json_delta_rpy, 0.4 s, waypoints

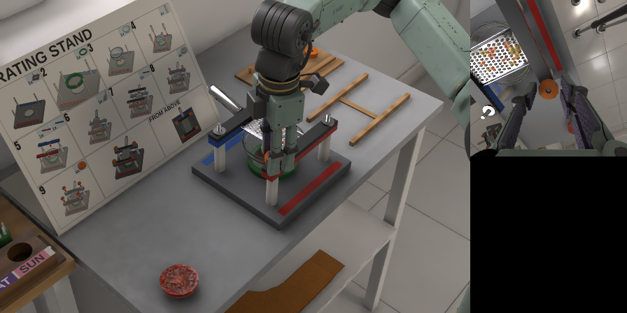R 447 303 140, 0 0 -100, -99 15 0, 39. Base. Camera -204 772 882, 63 -38 -68, -51 -86 0

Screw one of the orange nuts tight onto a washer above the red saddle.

{"arm": {"position": {"x": 0.3, "y": -0.5, "z": -0.6}, "rotation": {"roll": 0.0, "pitch": -0.1, "yaw": -41.5}, "grip": 0.18}, "base": {"forward": -0.2, "left": 0.2, "turn_left": 0.0}}
